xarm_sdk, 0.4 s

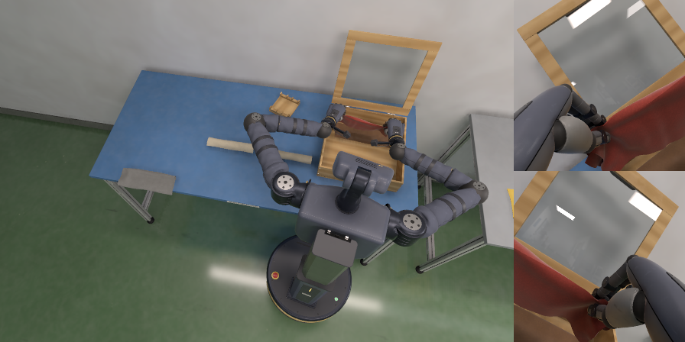R 623 -106 1061, 56 17 -81, 81 10 58, 0, tips 14 37 125, 21 50 125, 4 52 126, -12 47 121, -28 49 110. L 623 108 1063, 56 -17 -81, -81 9 -58, 0, tips 14 -40 126, 22 -52 126, 4 -51 125, -13 -47 122, -27 -49 110. Base. Camera -429 105 2341, 43 20 -88, 36 -93 -4
right.set_servo_cartesian([622.7, -105.5, 1061.3, 144.7, -4.6, 100.4])
right.set_gripper_position(0)
right.move_thumb(14.4, 37.2, 125.5)
right.move_index(21.3, 49.9, 125.4)
right.move_middle(4.1, 52.5, 125.5)
right.move_ring(-12.3, 47.2, 121.3)
right.move_little(-27.7, 48.9, 109.6)
left.set_servo_cartesian([622.9, 108.2, 1063.3, -144.5, -4.8, -99.8])
left.set_gripper_position(0)
left.move_thumb(14.5, -39.7, 125.7)
left.move_index(21.8, -51.8, 126.1)
left.move_middle(4.2, -51.3, 125.5)
left.move_ring(-12.6, -46.8, 121.8)
left.move_little(-27.1, -49.0, 109.7)
base.move(0.0, 0.0, 0.0)

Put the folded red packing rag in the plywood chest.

right.set_servo_cartesian([616.7, -121.3, 1037.7, 144.7, -4.6, 103.1])
right.move_thumb(17.3, 59.3, 117.6)
right.move_index(19.9, 39.1, 120.8)
right.move_middle(4.5, 47.4, 123.2)
right.move_ring(-12.3, 47.1, 121.3)
right.move_little(-27.5, 49.7, 109.6)
left.set_servo_cartesian([608.5, 93.1, 1041.7, -144.5, -4.9, -97.6])
left.move_thumb(16.7, -62.4, 117.2)
left.move_index(19.5, -39.1, 120.9)
left.move_middle(4.8, -46.2, 122.6)
left.move_little(-27.1, -49.6, 109.6)
